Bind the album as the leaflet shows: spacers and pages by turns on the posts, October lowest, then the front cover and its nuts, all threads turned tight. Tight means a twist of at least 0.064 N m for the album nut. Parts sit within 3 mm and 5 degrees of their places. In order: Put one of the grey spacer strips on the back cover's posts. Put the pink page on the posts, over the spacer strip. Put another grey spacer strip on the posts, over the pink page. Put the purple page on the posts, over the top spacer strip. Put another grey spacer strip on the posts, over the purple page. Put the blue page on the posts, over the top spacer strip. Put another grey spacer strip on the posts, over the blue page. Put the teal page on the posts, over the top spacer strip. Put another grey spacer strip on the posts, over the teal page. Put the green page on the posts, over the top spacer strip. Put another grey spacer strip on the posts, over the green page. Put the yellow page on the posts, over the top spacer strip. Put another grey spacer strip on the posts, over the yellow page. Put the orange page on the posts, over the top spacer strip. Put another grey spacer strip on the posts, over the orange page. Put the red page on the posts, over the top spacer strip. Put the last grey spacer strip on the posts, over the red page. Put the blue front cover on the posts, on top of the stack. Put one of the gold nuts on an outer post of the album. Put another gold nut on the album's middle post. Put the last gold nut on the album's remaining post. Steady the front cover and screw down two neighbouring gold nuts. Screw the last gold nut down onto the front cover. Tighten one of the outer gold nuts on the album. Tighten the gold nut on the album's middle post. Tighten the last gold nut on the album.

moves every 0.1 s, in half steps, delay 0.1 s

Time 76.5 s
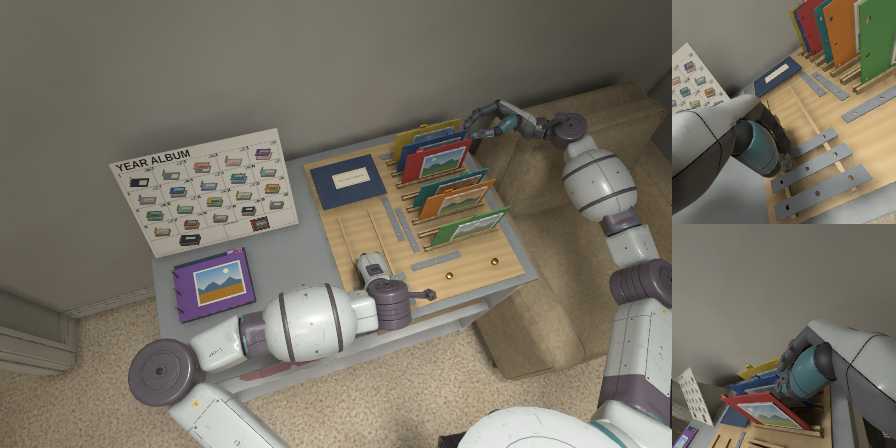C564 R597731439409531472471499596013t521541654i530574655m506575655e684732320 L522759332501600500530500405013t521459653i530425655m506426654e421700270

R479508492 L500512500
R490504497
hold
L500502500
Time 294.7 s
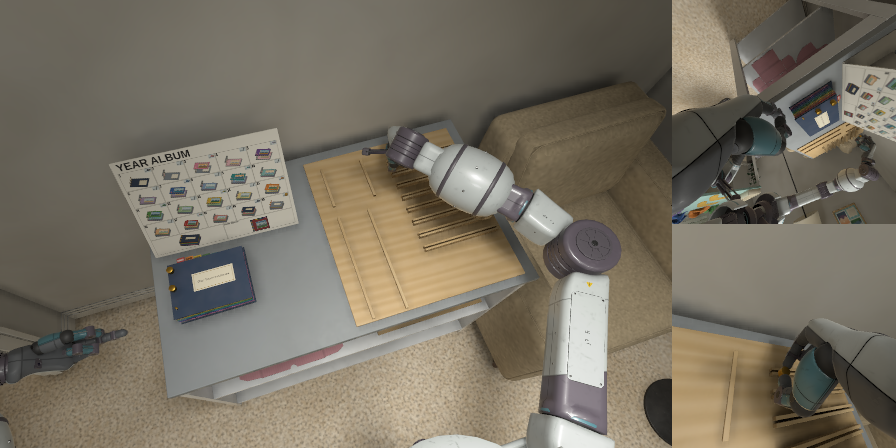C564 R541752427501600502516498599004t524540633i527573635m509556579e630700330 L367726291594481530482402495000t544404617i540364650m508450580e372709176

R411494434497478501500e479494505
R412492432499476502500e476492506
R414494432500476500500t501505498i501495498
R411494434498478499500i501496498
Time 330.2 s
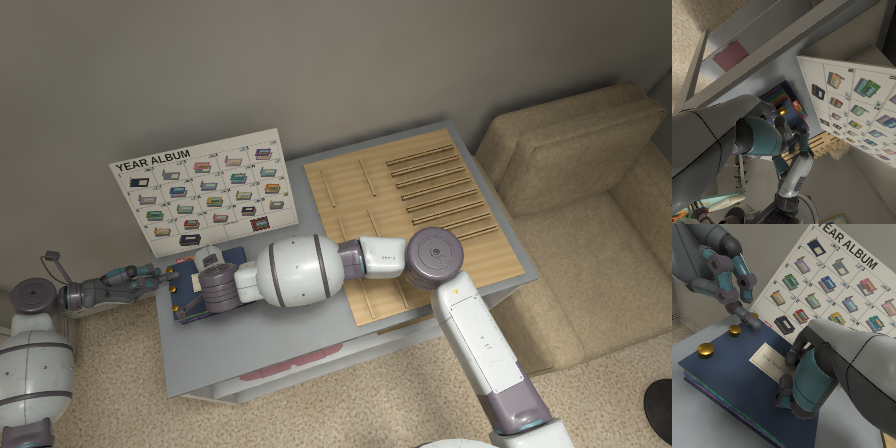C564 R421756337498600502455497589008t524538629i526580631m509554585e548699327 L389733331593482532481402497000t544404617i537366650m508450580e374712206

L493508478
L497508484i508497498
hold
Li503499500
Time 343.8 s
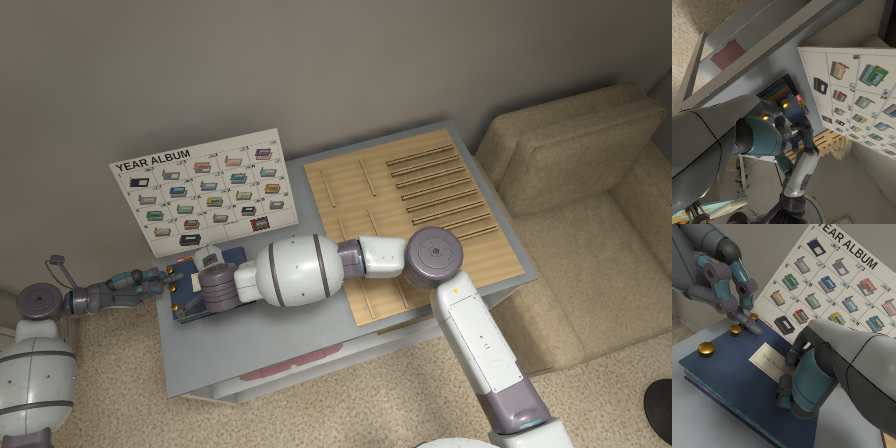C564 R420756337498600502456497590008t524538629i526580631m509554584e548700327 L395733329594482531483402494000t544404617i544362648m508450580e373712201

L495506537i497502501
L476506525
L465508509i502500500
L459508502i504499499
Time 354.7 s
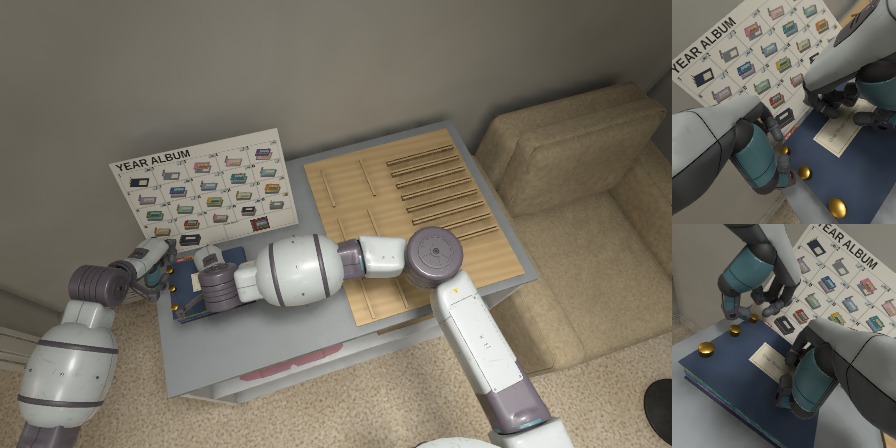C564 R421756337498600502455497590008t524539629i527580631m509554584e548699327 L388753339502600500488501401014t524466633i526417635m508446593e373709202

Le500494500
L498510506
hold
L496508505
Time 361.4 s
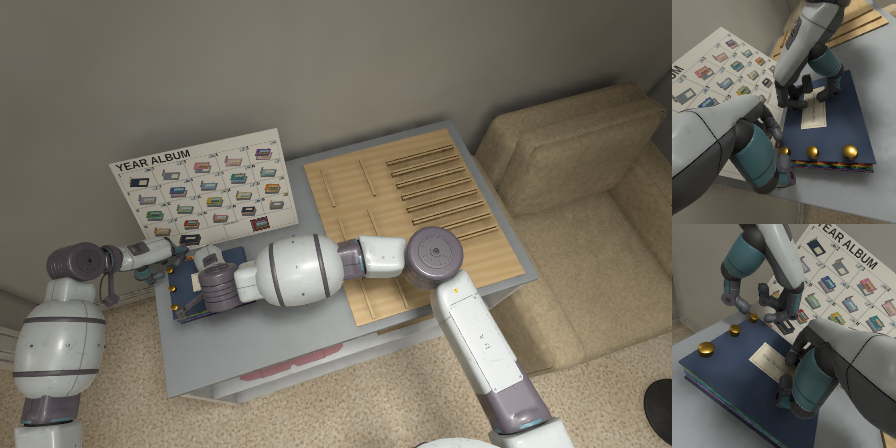C564 R421756337498600502456497590008t524539629i527580631m509554585e548699327 L388751339502600500432501427014t524466633i526417636m508446593e376711215

L503502474501464498500
L505506470500464500500
L504506472500464500500e491488437
L504508472500464500500
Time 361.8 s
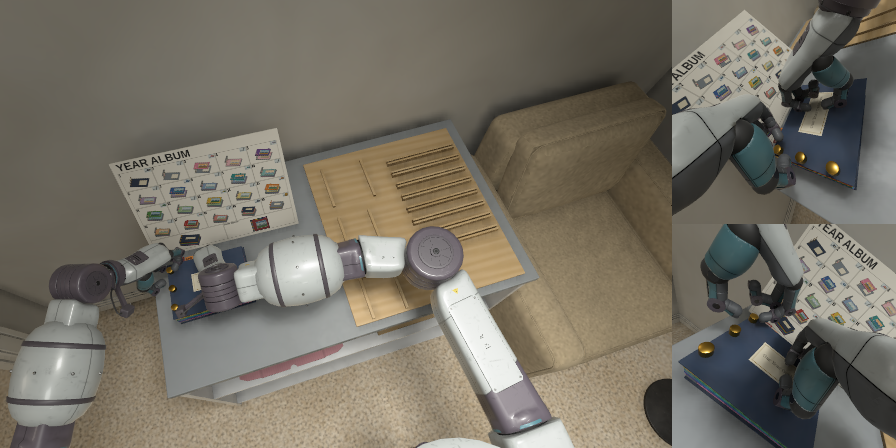C564 R421756337498600502456497590008t524539629i527580631m509554585e548699327 L390750333501600500454501411014t524466633i526417636m508446593e373710203

L503510474501466498500
L503516480501468498500
L500524489498472499500
L498526499498478499500
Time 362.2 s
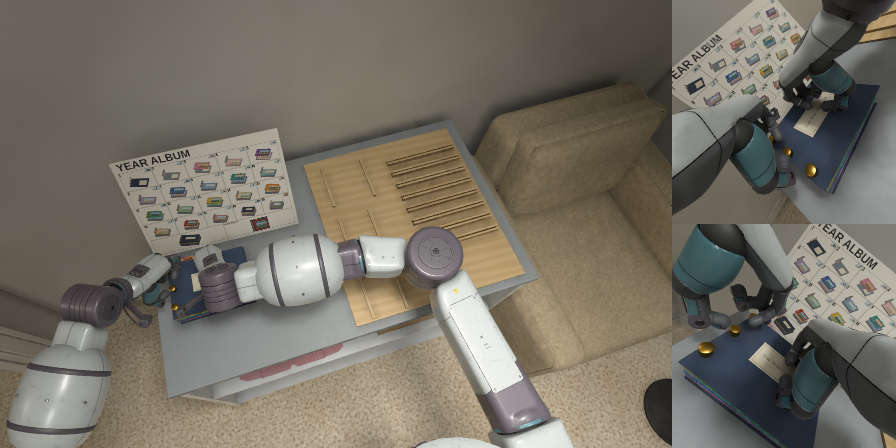C564 R421756337498600502456497590008t524539629i527580631m509554585e548700327 L391751327502600501477501403014t524466633i526417636m508446593e372708192

L496524505500484500500
L496520505500490500500
L496516505500494500500
hold
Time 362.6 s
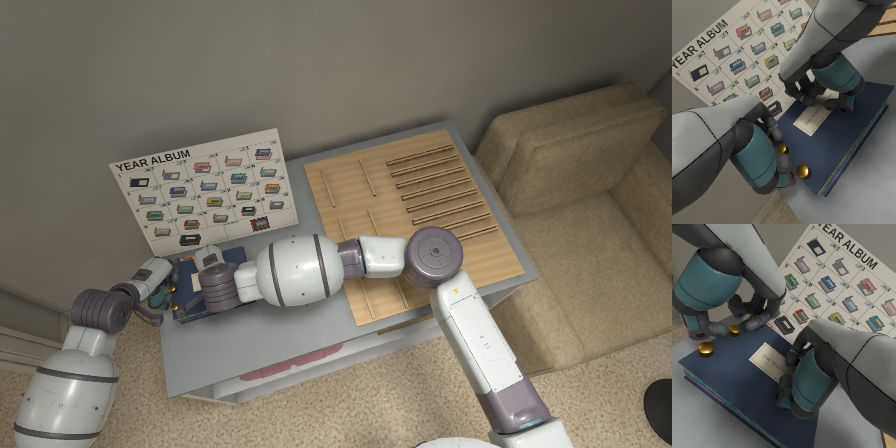C564 R421756337498600502456497590008t524539629i527580631m509554585e548700327 L391755327502600500488501401014t524466633i526417636m508446593e372709190

hold
Li500501500
Lt500497500i501505500
Lt500496500i501506500
Lt500496500i501506500
Li500506500
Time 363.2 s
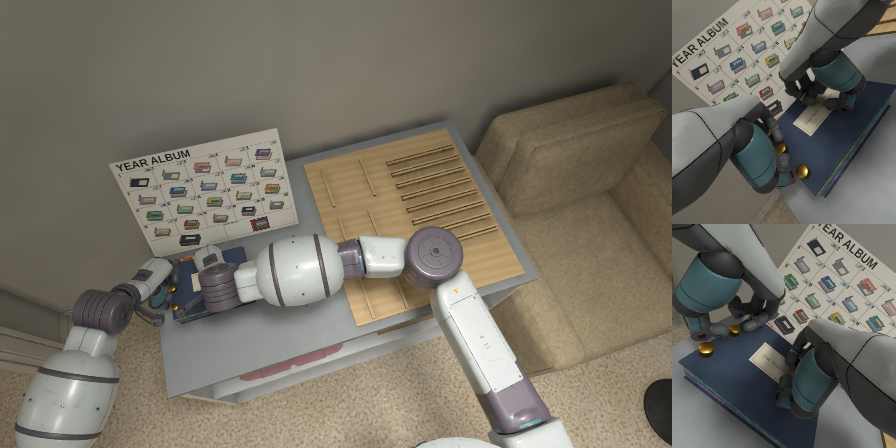C564 R421756337498600502456497590008t524539629i527580631m509554585e548700327 L391755327501600501489501401010t524464633i526421636m508446593e372709190

Lt500498500i500506500
Lt500498500i501506500
Lt500500499i501503498
Lt501494496i502508495m500500497
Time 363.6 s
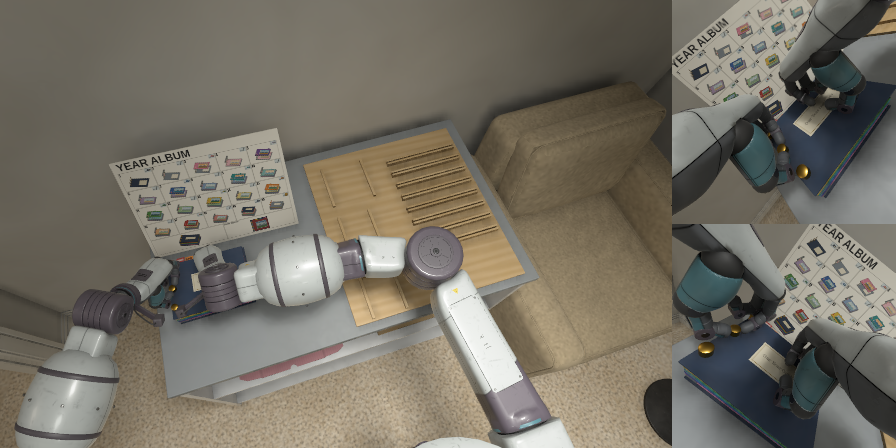C564 R421756337498600502456497590008t524539629i527580631m509554585e548700327 L391755327501600501489501401005t524462634i527427637m508446593e372709190

Lt501488494i502512492m500501496
L497506503t501487494i502513492
L497504503498504499500t501486495i502515493m500500496
L497504503498510499500m500500496
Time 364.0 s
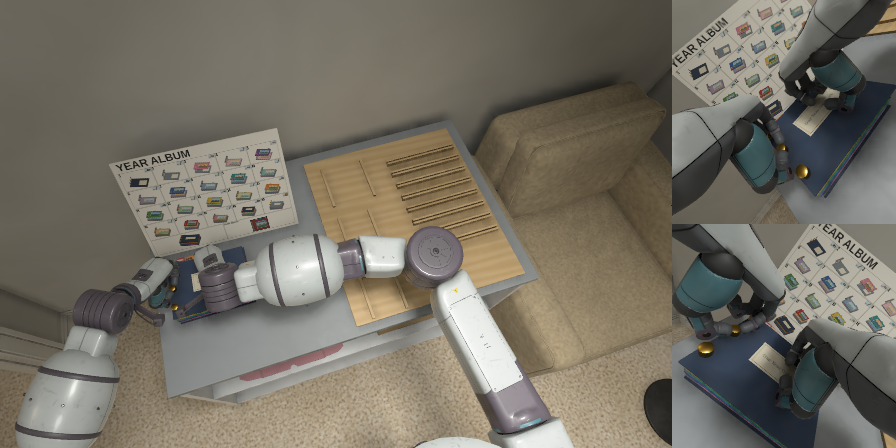C564 R421756337498600502455497590008t524539629i527580631m509554585e548700327 L391755327501600501488501401002t524460632i527428635m509446589e372709190

L497506503500518500500t502487495i503516492m500500496
L497508503500526500500t502490496i503514493m500500496
L498508506500528500500t501489495i503515491m500500496
L498508506499530497500t501488495i503516491m500500496e501498515
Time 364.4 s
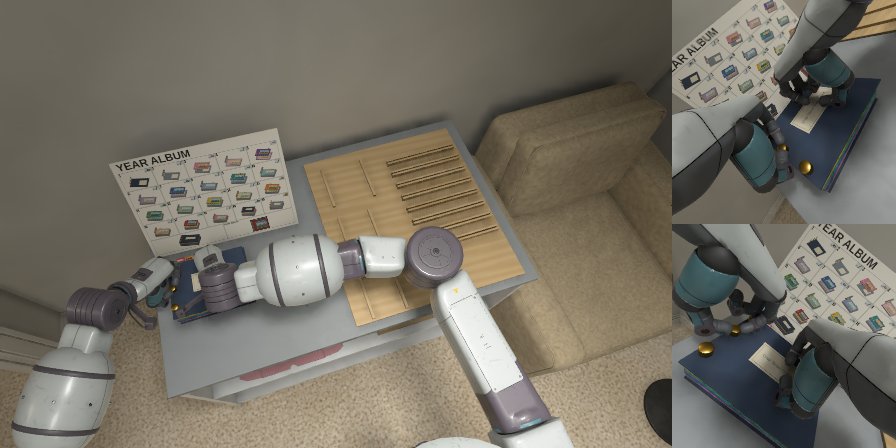C564 R421756337498600502455497590008t524539629i527580631m509554585e548700327 L391755327501600501474501403002t525459632i527427636m509446583e372710191

L499510504499530497500m500499497e501496515
L497510503498530499500m500499498
L496510505500530500500
L496510505500530500500m500499499
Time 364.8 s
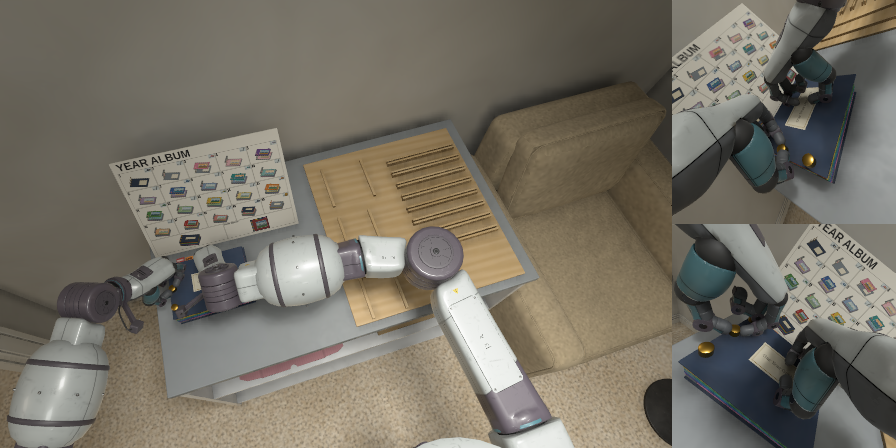C564 R421756337498600502455497590008t524539629i527580631m509554585e548700327 L392755327502600500454501411002t525459632i527428636m509445580e372709194

L496510505498528499500
L496510505498528499500
L496510505498530499500
L496512505501530498500
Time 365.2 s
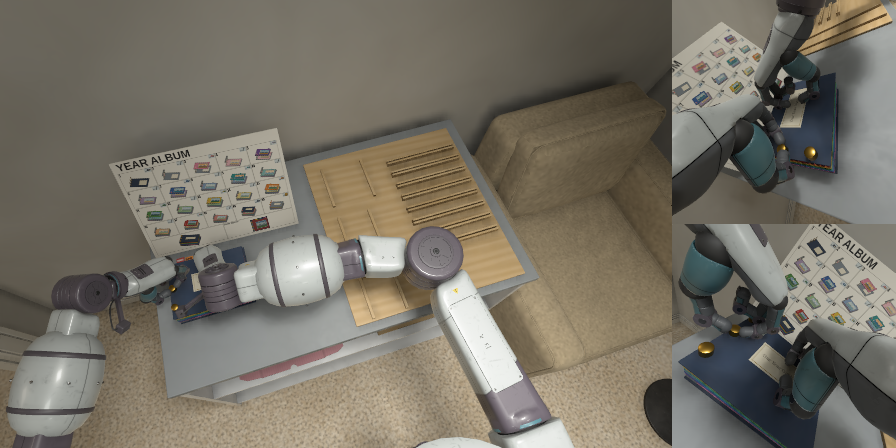C564 R421756337498600502455497590008t524539629i527580631m509554585e548699327 L392754327501600500436501423003t525459632i527428636m509444579e373710199

L496512505501526498500
L498512506498522499500
L496512505498518499500
L496512505498512499500
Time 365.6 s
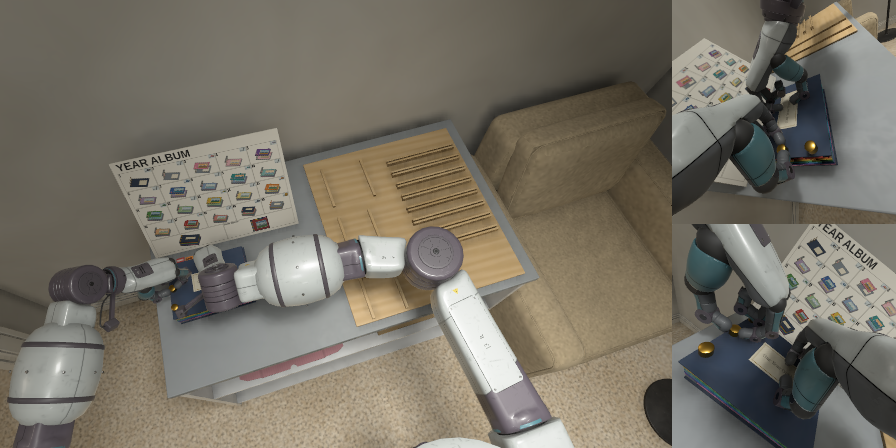C564 R421756337498600502456497590008t524539629i527580631m509554585e548700327 L392754327502600501423502436003t526460633i527428636m509444579e373711203

L496512505498506499500
hold
hold
L496508505
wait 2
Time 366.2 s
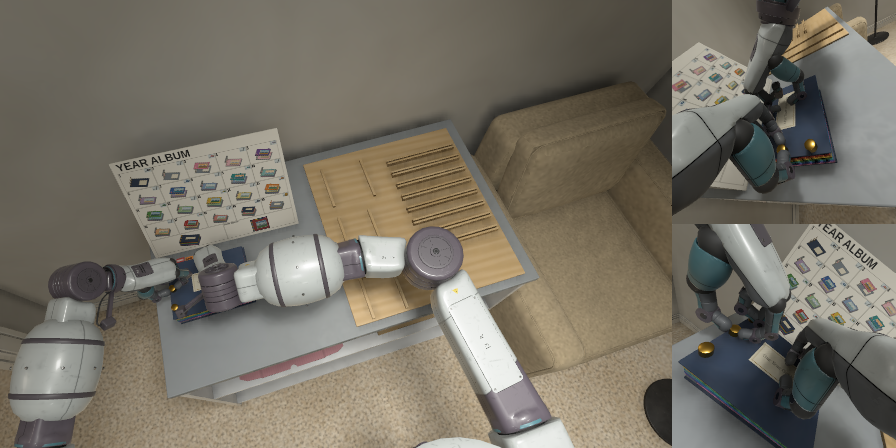C564 R421756337498600502456497590008t524539629i527580631m509554585e548700327 L392754327502600500421501439003t526460633i527428636m509444579e374712205

hold
Lt500490496i503513493
Lt500496498i501505497
Lt500501500i499500500
Li499499500
Lt500501500i500499500
Lt500501500i500499500
Lt500503500i500497500
Lt499507500i499492499m500501503
L496506505t499508501i499490499m500501508
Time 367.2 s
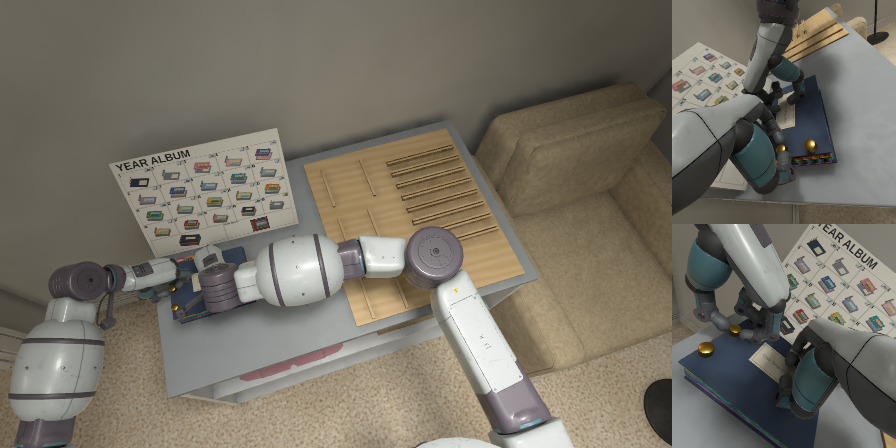C564 R421756337498600502456497590008t524539629i527580631m509554585e548699327 L392755327502600500421502439008t526463633i527424636m509444579e374712205

Lt498504500i499494499m500502509
Lt499500501m500501509
Lt499498500m500500506
Lt500498500
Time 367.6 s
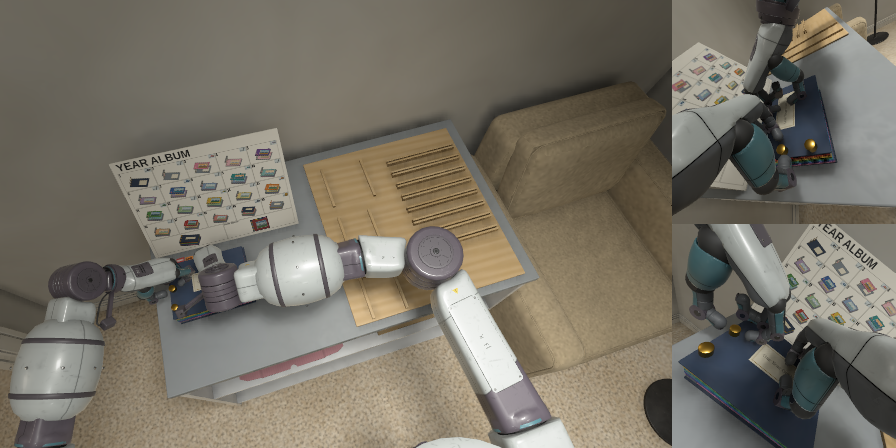C564 R421756337498600502456497590008t524539629i527580631m509554585e548699327 L392754327502600500421502439016t524468633i526417635m509446590e374712205

Lm500499502
Lt500499500
Lm500500501
L496504505500494500500
L496498505500486500500
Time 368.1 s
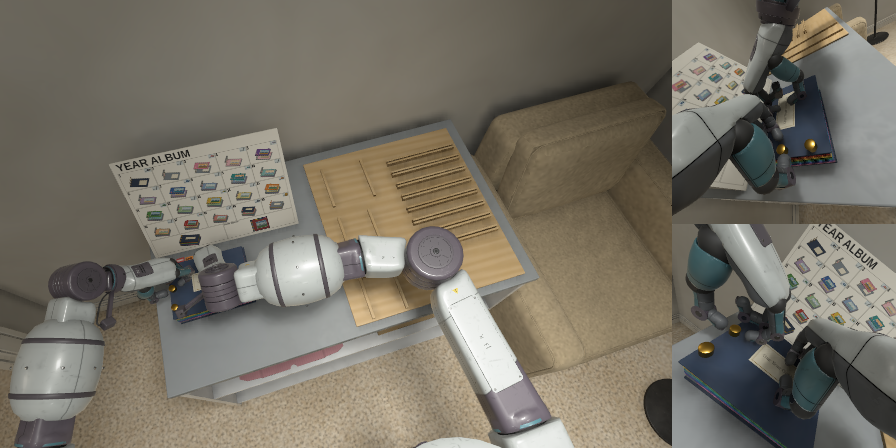C564 R421756337498600502456497590008t524539629i527580631m509554585e548699327 L392754327502600500421502438015t524466633i526417635m509446593e374712205

L496488505498478499500
L497482503498472499500
L498488493500468500500
L501496481501464498500
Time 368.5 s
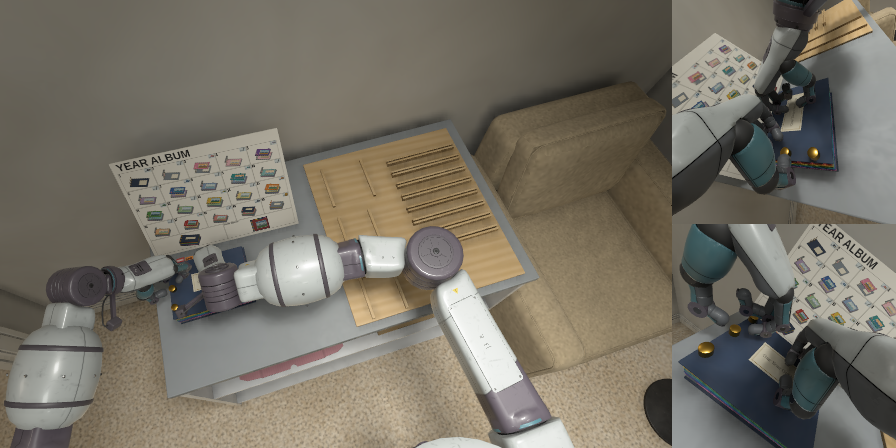C564 R421756337498600502455497590008t524539629i527580631m509554585e548699327 L392751327502600500433501426015t524466633i526417635m509446593e373711202

L503502474501464498500
L504506472500464500500
L505508470500464500500
L505508470500464500500
